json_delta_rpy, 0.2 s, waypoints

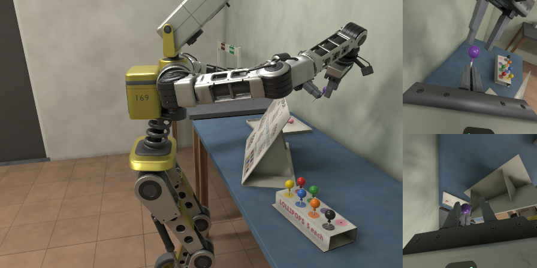R 574 -114 329, -1 45 -89, -68 -66 -32, 42. L 554 -50 298, 47 -76 -46, -87 -49 -7, 2. Base. Camera 98 -1196 610, 3 93 -36, 100 -4 -2

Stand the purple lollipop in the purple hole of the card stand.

{"right": {"position": {"x": 0.4, "y": 23.4, "z": -5.0}, "rotation": {"roll": 0.3, "pitch": 0.0, "yaw": 0.1}, "grip": 0.30}, "left": {"position": {"x": 0.4, "y": -0.6, "z": 0.1}, "rotation": {"roll": 0.0, "pitch": 0.0, "yaw": -0.1}, "grip": 0.00}, "base": {"forward": -0.1, "left": 0.0, "turn_left": 0.0}}
